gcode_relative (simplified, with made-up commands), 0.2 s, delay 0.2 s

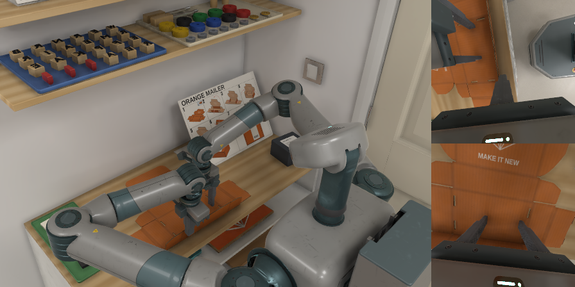R 561 -86 15, 1 0 -100, -2 -100 0, 89. L 477 38 59, 16 -10 -98, -99 3 -16, 0. Base. Camera -249 641 1055, 59 -57 -57, -69 -72 2

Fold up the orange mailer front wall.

T1 G91 G1 X0.0 Y0.0 Z0.0 A0.0 B0.0 C0.0 S89.5
T2 G91 G1 X13.5 Y-0.4 Z-4.5 A-1.4 B1.0 C-0.1 S0.3
